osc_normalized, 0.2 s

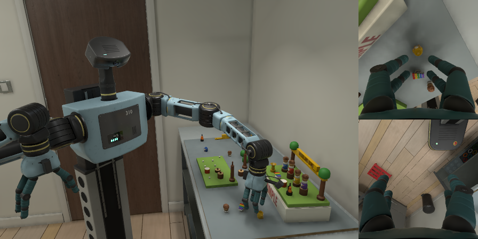R 280 -371 269, 0 0 -100, 0 100 0, 112, tips 19 -66 131, 19 66 131, -19 66 131, -19 -66 131. L 611 195 62, -2 0 -100, 6 -100 0, 38, tips 18 27 131, 19 -27 131, -19 -26 131, -19 27 131. Base. Camera 926 -560 652, -63 71 -30, 76 65 -5

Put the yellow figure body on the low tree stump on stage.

[0.000, 0.000, 0.000, 0.000, 0.000, 0.000, -1.00, 0.000, 0.000, 0.000, 0.000, 0.000, 0.000, 0.000, 0.000, 0.000, 0.000, 0.000, 0.000, 0.006, -0.001, -0.101, 0.000, 0.000, 0.000, 0.33, 0.000, 0.000, 0.000, 0.000, 0.000, 0.000, 0.000, 0.000, 0.000, 0.000, 0.000, 0.000, 0.000, 0.000, 0.000]
